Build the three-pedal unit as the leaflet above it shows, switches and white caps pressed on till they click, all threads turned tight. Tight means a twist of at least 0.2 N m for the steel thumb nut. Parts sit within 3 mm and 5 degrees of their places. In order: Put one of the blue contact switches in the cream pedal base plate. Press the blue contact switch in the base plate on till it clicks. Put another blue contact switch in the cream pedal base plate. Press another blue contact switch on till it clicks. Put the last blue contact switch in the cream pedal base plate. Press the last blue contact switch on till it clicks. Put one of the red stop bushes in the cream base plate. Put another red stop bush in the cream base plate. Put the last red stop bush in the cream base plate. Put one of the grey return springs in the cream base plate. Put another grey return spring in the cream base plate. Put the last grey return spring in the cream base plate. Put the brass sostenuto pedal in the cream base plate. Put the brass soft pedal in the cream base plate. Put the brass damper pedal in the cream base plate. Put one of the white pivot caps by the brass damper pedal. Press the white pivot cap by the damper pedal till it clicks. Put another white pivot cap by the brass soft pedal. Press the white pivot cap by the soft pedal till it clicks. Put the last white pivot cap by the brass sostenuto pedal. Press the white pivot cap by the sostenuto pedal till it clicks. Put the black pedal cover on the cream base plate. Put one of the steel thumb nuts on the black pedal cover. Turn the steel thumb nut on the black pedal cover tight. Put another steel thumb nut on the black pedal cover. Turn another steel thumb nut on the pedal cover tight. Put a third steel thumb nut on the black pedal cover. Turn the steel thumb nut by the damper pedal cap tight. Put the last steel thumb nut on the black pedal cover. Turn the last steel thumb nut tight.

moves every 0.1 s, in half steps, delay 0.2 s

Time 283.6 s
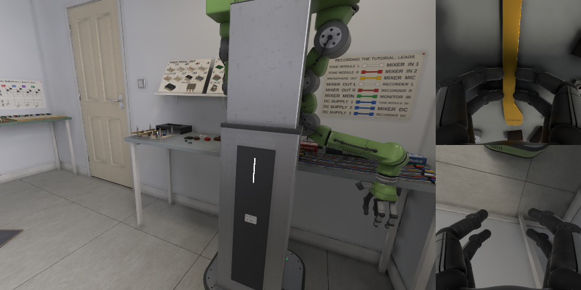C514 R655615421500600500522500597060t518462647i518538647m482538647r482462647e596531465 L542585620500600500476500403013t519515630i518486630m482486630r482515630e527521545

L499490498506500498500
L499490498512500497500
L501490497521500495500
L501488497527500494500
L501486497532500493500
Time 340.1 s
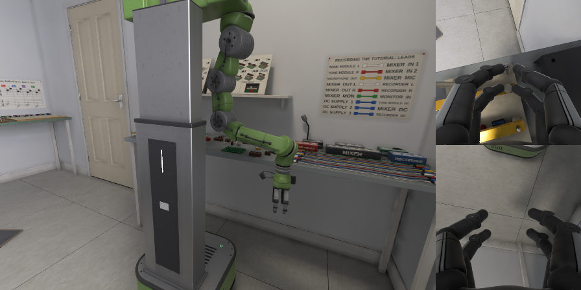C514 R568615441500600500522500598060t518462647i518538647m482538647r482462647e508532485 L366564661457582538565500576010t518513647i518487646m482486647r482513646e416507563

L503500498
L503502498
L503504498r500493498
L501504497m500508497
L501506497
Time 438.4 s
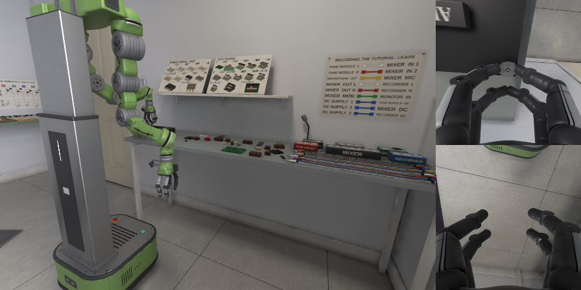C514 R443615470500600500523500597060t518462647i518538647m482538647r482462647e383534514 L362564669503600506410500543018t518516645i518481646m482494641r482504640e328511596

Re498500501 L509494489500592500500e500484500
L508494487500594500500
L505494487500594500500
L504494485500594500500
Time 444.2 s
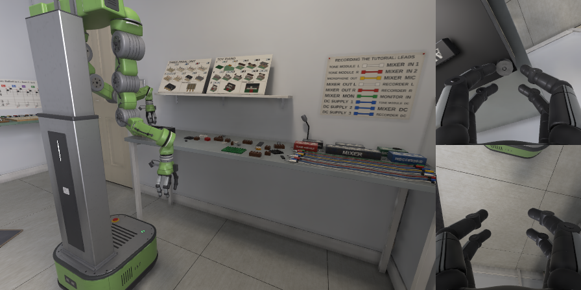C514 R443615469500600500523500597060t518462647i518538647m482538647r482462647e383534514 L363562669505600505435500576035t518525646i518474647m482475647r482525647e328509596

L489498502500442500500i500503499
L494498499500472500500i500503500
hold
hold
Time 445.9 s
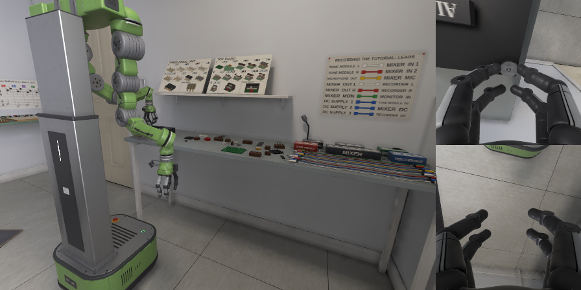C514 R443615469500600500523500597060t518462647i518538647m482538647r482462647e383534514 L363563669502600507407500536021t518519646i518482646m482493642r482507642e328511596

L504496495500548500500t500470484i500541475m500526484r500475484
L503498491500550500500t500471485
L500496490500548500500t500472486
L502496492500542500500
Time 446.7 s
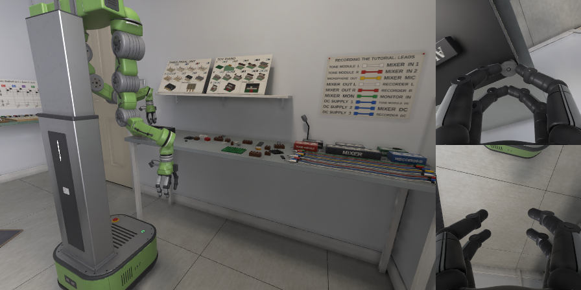C514 R443615469500600500523500597060t518462647i518538647m482538647r482462647e383534514 L365563667505600504442500581018t519517645i518483646m482496641r482505641e328510595

hold
hold
L499500498
hold
L499500498
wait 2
L499500496500514500500
L501500494500528500500
L501500494500534500500
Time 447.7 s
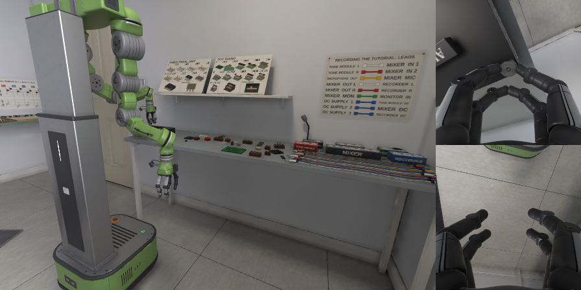C514 R443615469500600500523500597060t518462647i518538647m482538647r482462647e383534514 L365563667505600504442500581018t519517645i518483646m482496641r482505641e328510595

L501500494500532500500
L499500496500522500500i501541476
Li501541476
Li502541476
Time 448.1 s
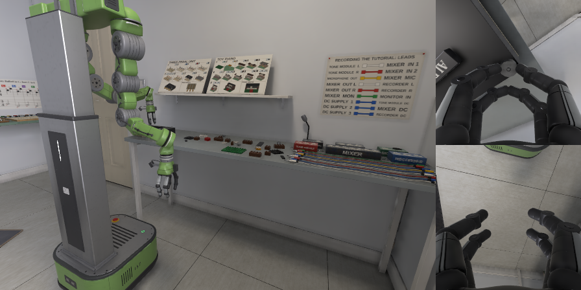C514 R443615469500600500523500597060t518462647i518538647m482538647r482462647e383534514 L365563667506600503460500592019t520517645i518483646m482496641r482505641e328510595

Li502541475
Lt499478490i502533483m500520488r500480489
Lt499492497i501512496m500507497r500493497
Lt500501500i500500501m500499500r500501500
Lt500501500i500499500
Lt500502500i500499500m500499500r500501500
Lt500502500i500498500m500498500r500501500
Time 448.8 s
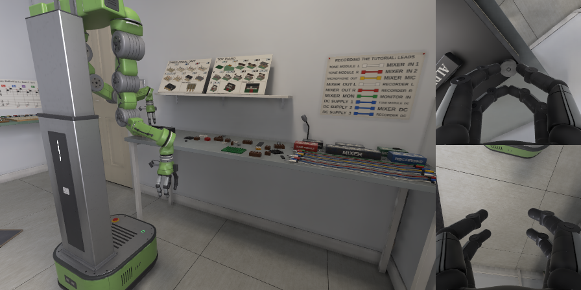C514 R443615469500600500523500597060t518462647i518538647m482538647r482462647e383534514 L365563666506600503463500593021t520518646i518481647m482494642r482507642e328510595

Lt499505500i500495500m500493501r500507501
Lt499506500i500494500m500487503r500512503
Lt499503501i500494500m500486504r500513504
Li500495500m500489503r500510503
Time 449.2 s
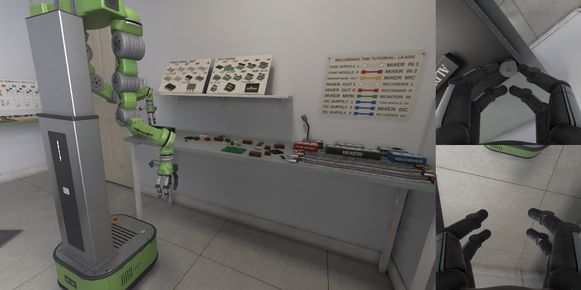C514 R443615469500600500523500597060t518462647i518538647m482538647r482462647e383534514 L365564666506600503464500593029t520523646i518478646m482490642r482511642e328510595

Li500496500m500493502r500507502
L499494498
L499486498
L499478498i500501501
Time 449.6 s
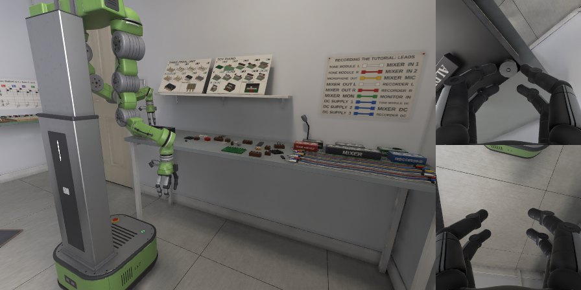C514 R443615469500600500523500597060t518462647i518538647m482538647r482462647e383534514 L365564666506600502464500593035t519525647i518474646m482477646r482523646e328510595

L498476497m500499500
L495482489i500502500
L490488478
L479492459
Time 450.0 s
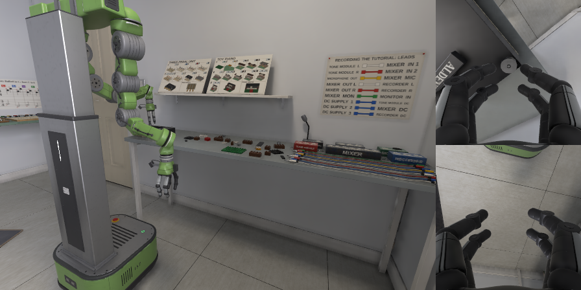C514 R443615469500600500523500597060t518462647i518538647m482538647r482462647e383534514 L365560666506600503464500593035t519525647i518474647m482476646r482524646e328509595

L470490441
L460488420
L454486408
Re498500501 L451486403e462510415
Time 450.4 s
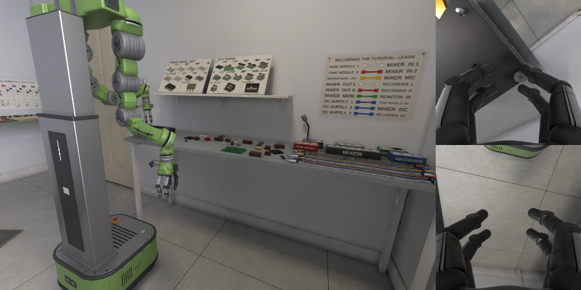C514 R443615470500600500523500597060t518462647i518538647m482538647r482462647e383534514 L360558656506600503464499593034t519525647i518475646m482475646r482524646e325512588

L454486403
L459488414
L467490430
L476494451
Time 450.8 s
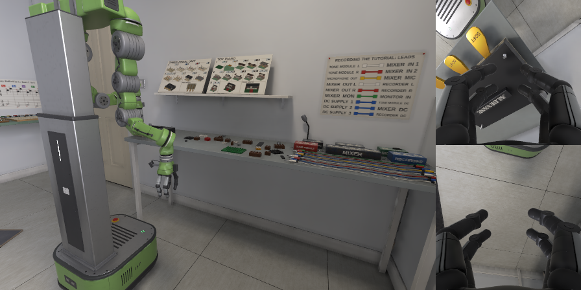C514 R443615469500600500523500597060t518462647i518538647m482538647r482462647e383534514 L350554636507600504464499593034t519525647i518475646m482475646r482524646e316516570

L484496470
hold
L498500497
hold
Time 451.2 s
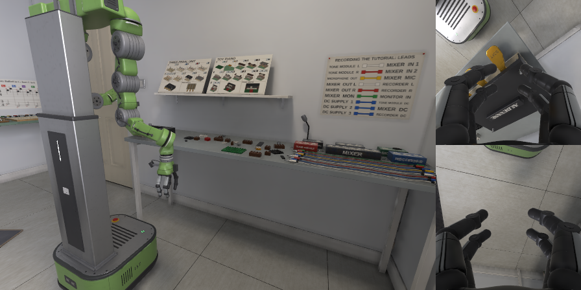C514 R443615469500600500523500597060t518462647i518538647m482538647r482462647e383534514 L345553627506600503464499593034t519525647i518475646m482475646r482524646e311516559

hold
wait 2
L497500499
hold
hold
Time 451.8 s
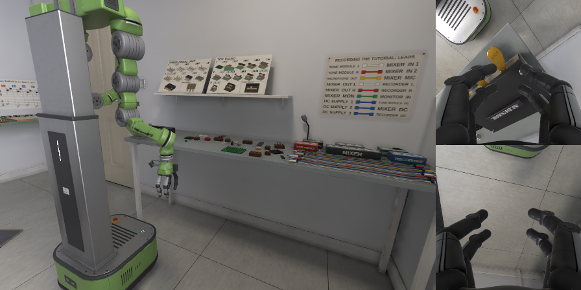C514 R443615469500600500523500597060t518462647i518538647m482538647r482462647e383534514 L345553627506600503464500593034t519525647i518475646m482475646r482524646e311516559

hold
L499500498 B500499500
B502493500
B504485500
B506476500
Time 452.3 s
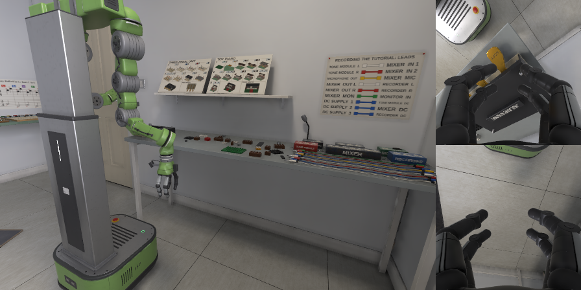C514 R444615469500600500523500597060t518462647i518538647m482538647r482462647e383534514 L345553627506600503464500593034t519525647i518475646m482475646r482524646e311516559

B508468500
B510461500
B511455500
B512449500
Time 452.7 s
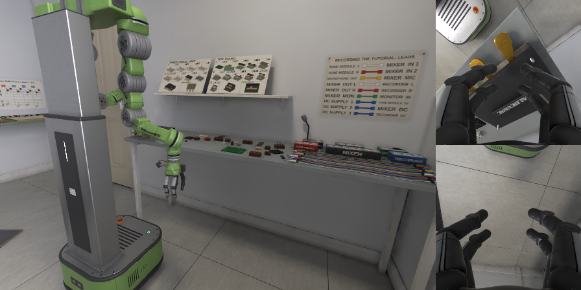C514 R455615467500600500523500597060t518462647i518538647m482538647r482462647e393534512 L356553624506600503464500593034t519525647i518475646m482475646r482524646e320516557

B514444499
B515440499
B516437500
B516434500
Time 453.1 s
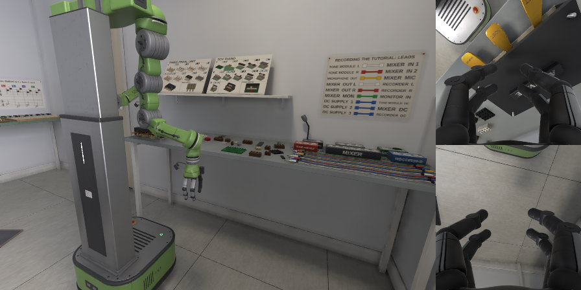C514 R477614462500600500523500597060t518462647i518538647m482538647r482462647e414534507 L379553620506600503464500593034t519525647i518475646m482475646r482524646e342516553

B516433500
B516434500
B516436500
L497500499500498500500 B516438499
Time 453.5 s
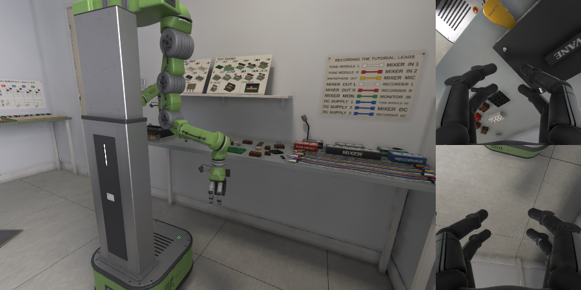C514 R506615456500600500523500597060t518462647i518538647m482538647r482462647e443534501 L408553614506600503464500593034t519525647i518475646m482475646r482524646e370516547

B515440499
L498500501500500500500 B514445500
B512450500
B511456500
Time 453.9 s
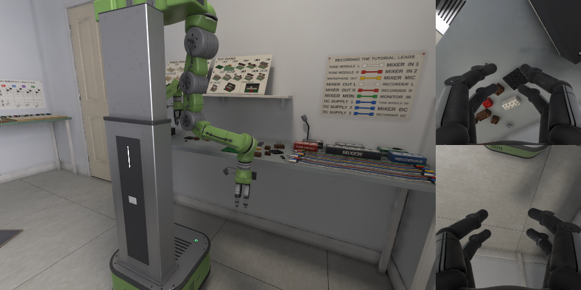C514 R533615450500600500523500597060t518462647i518538647m482538647r482462647e470534495 L435553608506600503463500593034t519525647i518475646m482475646r482524646e398516541

B509462500
B508469500
B506477500
B504486500
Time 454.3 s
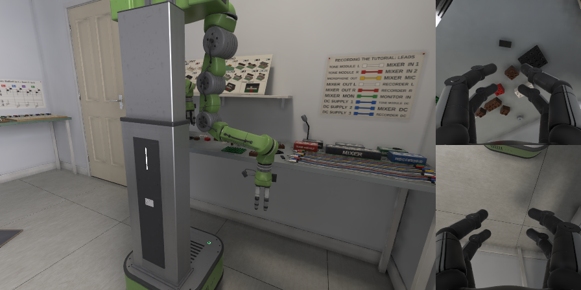C514 R551615446500600500523500597060t518462647i518538647m482538647r482462647e489534491 L454553604505600503464499593034t519525647i518475646m482475646r482524646e417516537

B501494500
hold
hold
L496498498
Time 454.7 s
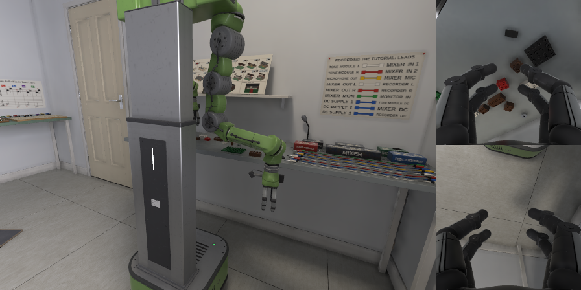C514 R557615445500600500523500597060t518462647i518538647m482538647r482462647e496534490 L459553603505600503464500593034t519525647i518475646m482475646r482524646e424516536

hold
hold
hold
hold
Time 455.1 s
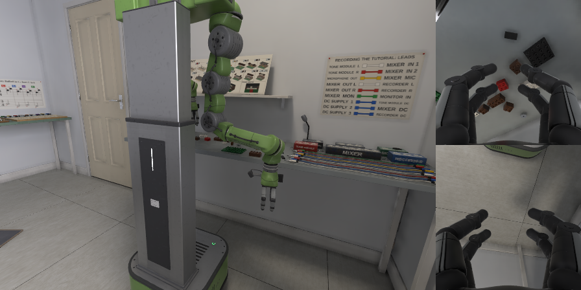C514 R556615445500600500523500597060t518462647i518538647m482538647r482462647e496534490 L458553603506600503464500593034t519525647i518475646m482475646r482524646e424516536

hold
L498500501500504500500t499501500i500499500m500499500r500502500
L501500502500512500500
L502500503500522500500t500501500
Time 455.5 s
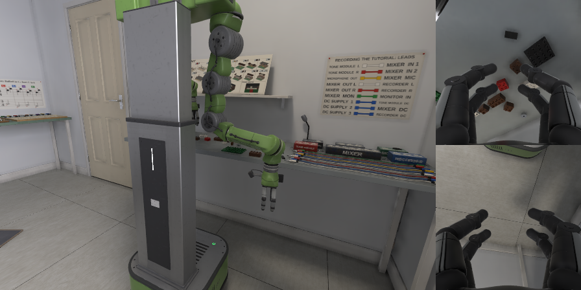C514 R556615445500600500523500597060t518462647i518538647m482538647r482462647e496534490 L459553603506600503464500593034t519525647i518475646m482475646r482524646e424516536

L503502505499530503500
L504502507499534503500
L506502505501536502500
L506502505501538502500
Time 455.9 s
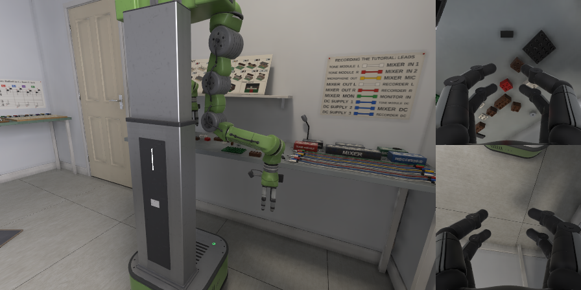C514 R556615445500600500523500597060t518462647i518538647m482538647r482462647e496534490 L459554604505600501481500598036t519526647i518474646m482474646r482526646e425515537

L507500507500538500500
L507502507498538501500
L506502505499536503500
L507502507501536502500
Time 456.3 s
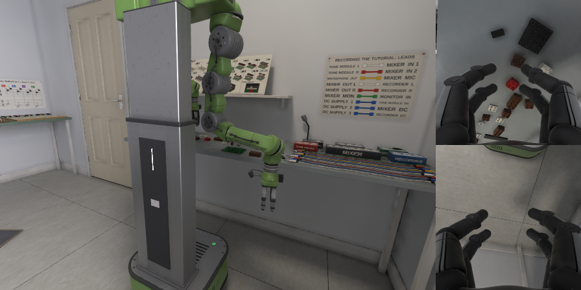C514 R556615445500600500523500597060t518462647i518538647m482538647r482462647e496534490 L461554606504600500509500600036t519526647i518474646m482474646r482526646e426513539

L509502506501538502500
L509500506503536505500
L511500505507534510500
L514500507507534514500
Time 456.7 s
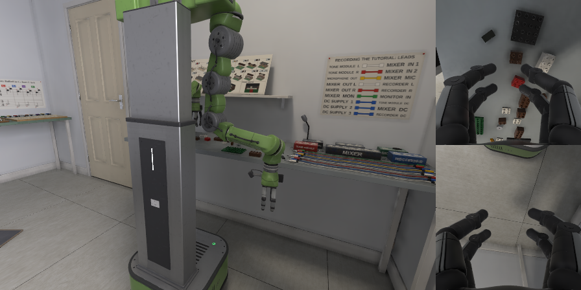C514 R556615445500600500523500597060t518462647i518538647m482538647r482462647e496534490 L463555607502600499536500593036t519526647i518474646m482474646r482526646e428511541

L520502511507534514500
L523502516509534513500
L527504518512532514500
L531504520515532514500
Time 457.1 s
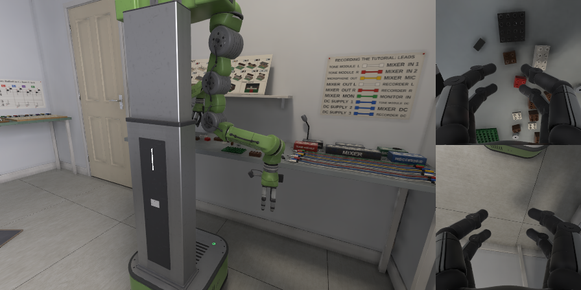C514 R556615445500600500523500597060t518462647i518538647m482538647r482462647e496534490 L466555609492600505559501581036t519526647i518474646m482474646r482526646e430510543

L536504524516530513500
L538506527517530515500
L542506530520528515500
L545508530525526515500
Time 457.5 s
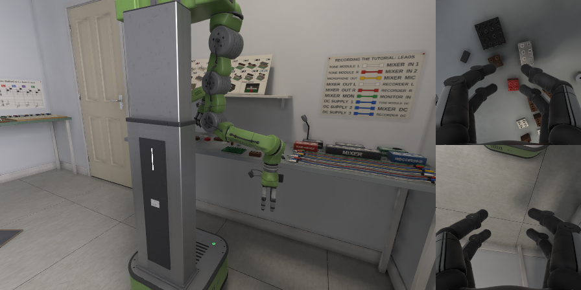C514 R556615445500600500523500597060t518462647i518538647m482538647r482462647e496534490 L473556615484597518576500565036t519526647i518474646m482474646r482526646e435510545

L546508532526524514500
L547508533526522514500
L547508533529522514500
L547508533529522511500
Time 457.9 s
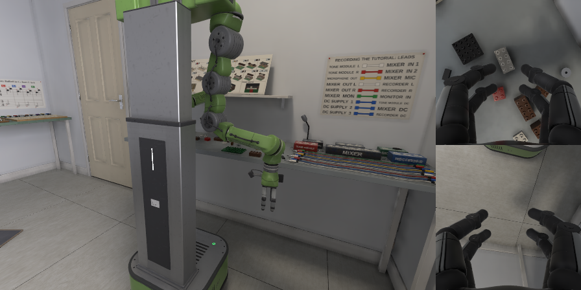C514 R556615445500600500523500597060t518462647i518538647m482538647r482462647e496534490 L483558623478590537587500550036t519526647i518474646m482474646r482526646e441511546

L547510533527522511500
L546510536524522508500
L546510536521522505500
L545512537516522502500
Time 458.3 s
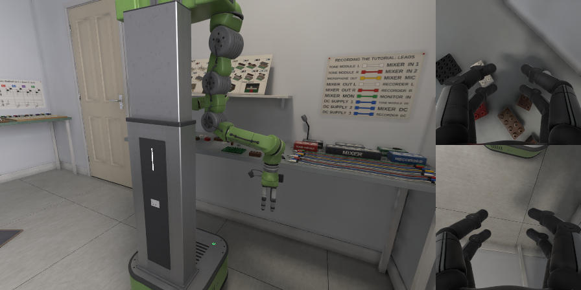C514 R556615445500600500523500597060t518462647i518538647m482538647r482462647e496534490 L494560631477579557594501535036t519526647i518474646m482474646r482526646e447513547

L543512538510522500500
L543512538509522499500
L543514538509522499500
L538516535504520499500
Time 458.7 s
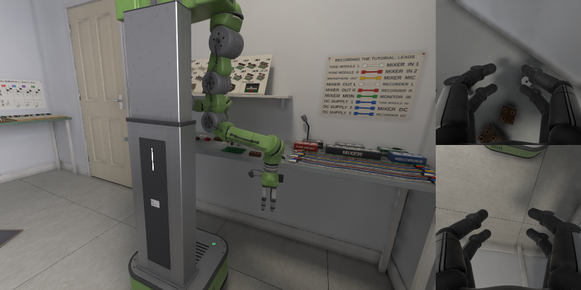C514 R556615445500600500523500597060t518462647i518538647m482538647r482462647e496534490 L505562639485572568598501520036t519526647i518474646m482474646r482526646e452513549

L530518530501516497500
L515522519495510496500
L502522506491504497500
L496514501491500497500
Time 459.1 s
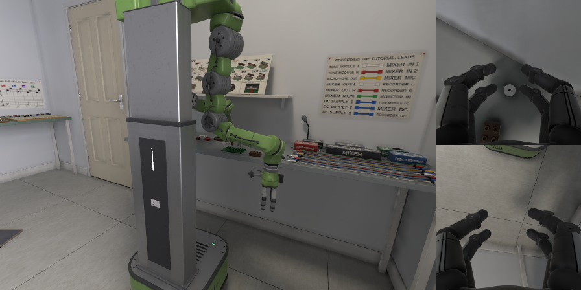C514 R557615445500600500523500597060t518462647i518538647m482538647r482462647e496534490 L513567646494571571600501507036t519526647i518474646m482474646r482526646e456512554

L496508501492500498500
L497504502494500499500
hold
hold
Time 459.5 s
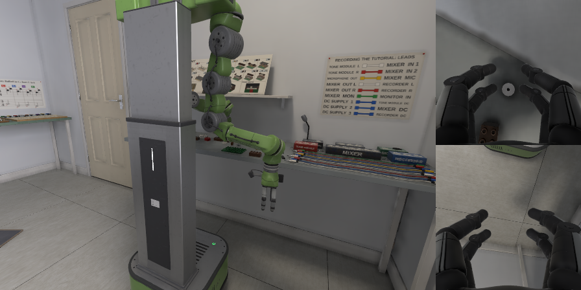C514 R556615445500600500523500597060t518462647i518538647m482538647r482462647e496534490 L513570647495575566600500506036t519526647i518474646m482474646r482526646e457511556

hold
L499498498499506498500
L499498498499512498500
L497500499498522501500
L498500501497530499500
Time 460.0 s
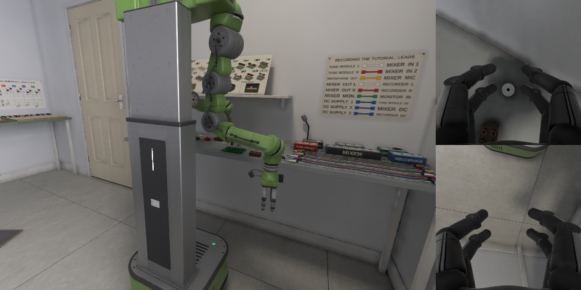C514 R557615445500600500523500597060t518462647i518538647m482538647r482462647e496534490 L514570647497576565600500505036t519526647i518474646m482474646r482526646e457511556

L500504500494534499500
L500508500491530501500
L498524501488518501500
L499536503488506501500
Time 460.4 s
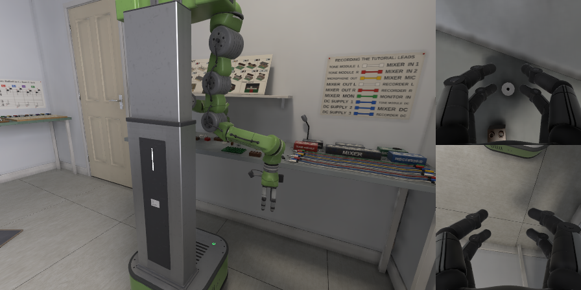C514 R556615445500600500523500597060t518462647i518538647m482538647r482462647e496534490 L514570647509577563599500485036t519526647i518474646m482474646r482526646e452513555

L500534500491502501500
L499522498
L496510498
hold
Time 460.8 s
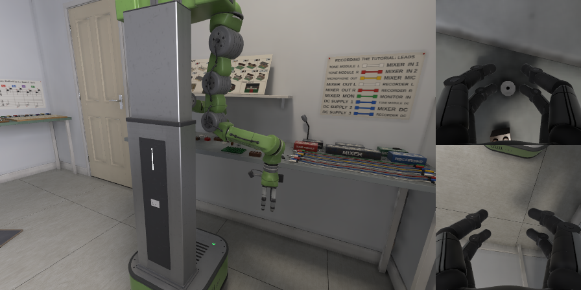C514 R556615445500600500523500597060t518462647i518538647m482538647r482462647e496534490 L514577647513582556597500477036t519526647i518474646m482474646r482526646e453512558

hold
Lt500497500i500502500m500502500r500498500
Lt500495500i500505500m500504500r500496500
Lt500495500
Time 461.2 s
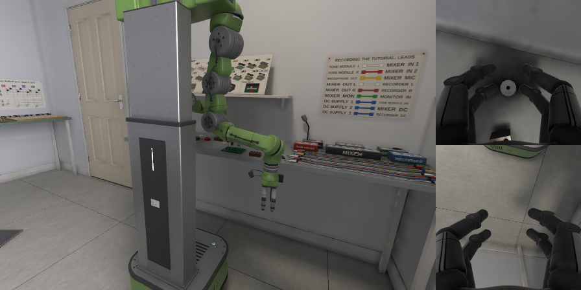C514 R556615445500600500523500597060t518462647i518538647m482538647r482462647e496534490 L514578647513582556597500477036t519526647i518474646m482474646r482526646e452512558

Lt500495500i500505500m500504500r500496500
Lt500496500i500505500m500504500r500496500
Lm500504500r500496500
Lm500504500r500496500
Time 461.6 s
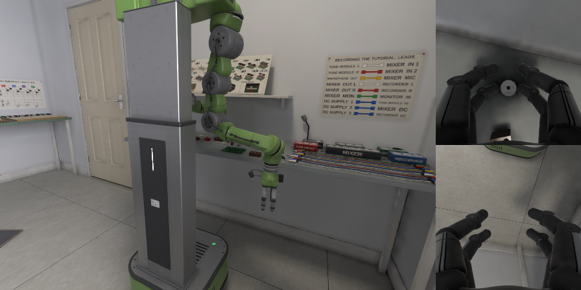C514 R556615445500600500523500597060t518462647i518538647m482538647r482462647e496534490 L514578647513582555597500477026t519520647i518478646m482477646r482523646e452512558

Lt500496499i500504499m500504499r500496499
L500498500t500491497i500511496m500511496r500489496
L500490500t500501500i500500501m500503500r500498500
L499478498502500499500i500497501
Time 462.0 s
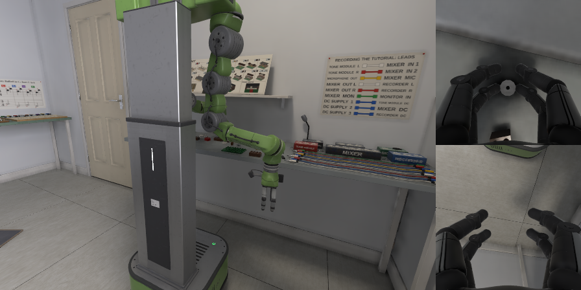C514 R556615445500600500523500597060t518462647i518538647m482538647r482462647e496534490 L514578647513582555597500477020t519518647i518482646m482480646r482520646e453512558

L498462497509500499500m500503501
L498454497515500497500r500497500
L498460497515500497500m500504500
L498472497512500497500m500504499r500496500
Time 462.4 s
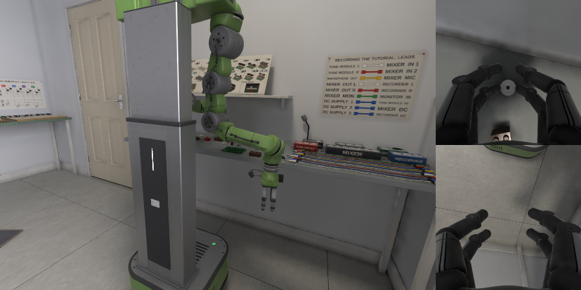C514 R557615445500600500523500597060t518462647i518538647m482538647r482462647e496534490 L514574647514581557597500477018t519517646i518483646m482481647r482520647e451513557

L497486499
hold
L498498501502500499500m500504498r500495498
L499498498
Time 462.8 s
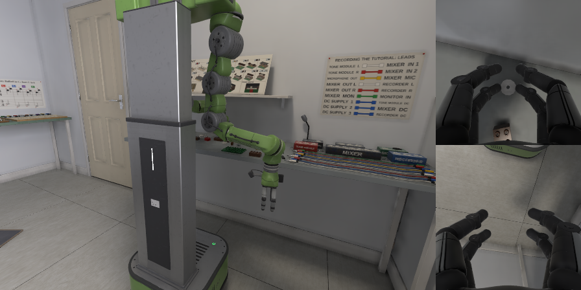C514 R556615445500600500523500597060t518462647i518538647m482538647r482462647e496534490 L514568647515575564597500477019t519518647i518482646m482481648r482519648e449514553

Lm500505498
Lr500495498
hold
Lm500506498r500494498
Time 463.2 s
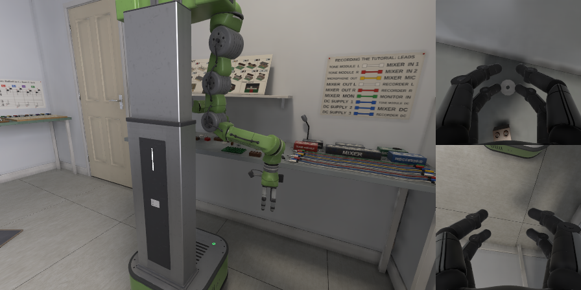C514 R556615445500600500523500597060t518462647i518538647m482538647r482462647e496534490 L514568647516575564597500477019t519518647i518482646m482481647r482519647e449515553

L496492498504500499500
L493484497506500498500
L479472495508496497500m500507498r500494498
L459464494508492497500
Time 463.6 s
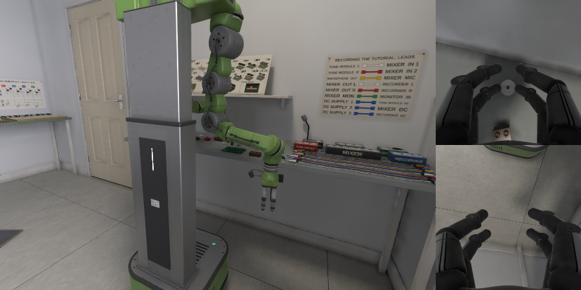C514 R556615445500600500523500597060t518462647i518538647m482538647r482462647e496534490 L514567647516574565597500477019t519518647i518482646m482481647r482519647e449515553

L442468493503490501500
L432476496498488501500r500493498
L428486498491486501500
L426492497489486502500m500508497
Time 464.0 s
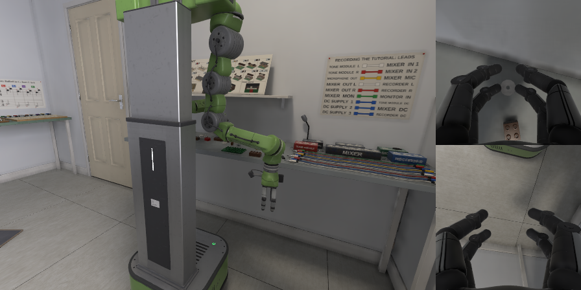C514 R556615445500600500523500597060t518462647i518538647m482538647r482462647e496534490 L507561646514571569598499481019t519518647i518482646m482481647r482519647e443517548

L420494496491484501500
L412494495494482502500
L403492493496482501500
L395492491497480502500r500492497
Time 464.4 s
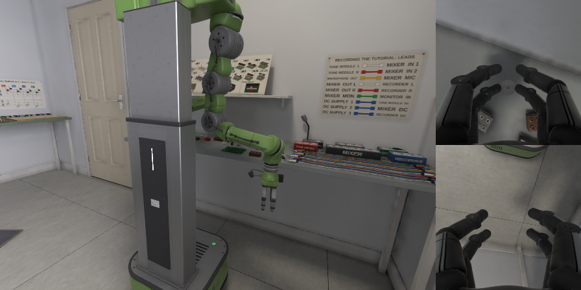C514 R556615445500600500523500597060t518462647i518538647m482538647r482462647e496534490 L491559645507575566600499491019t519518647i518482646m482482647r482519647e437517545

L391494492498480501500
L391494492498478501500m500508497
L391492492498478501500r500492497
L391494492498478501500
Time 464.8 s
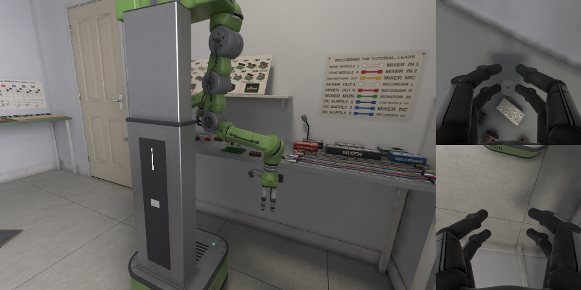C514 R556615445500600500523500597060t518462647i518538647m482538647r482462647e496534490 L469558644498577564600499505019t519518647i518482646m482482647r482518647e429518540

L388494492497478499500m500509498r500491498
Re498500501 L390494490496480501500e481490479
L391492492497480502500
L391492492498478501500r500491497
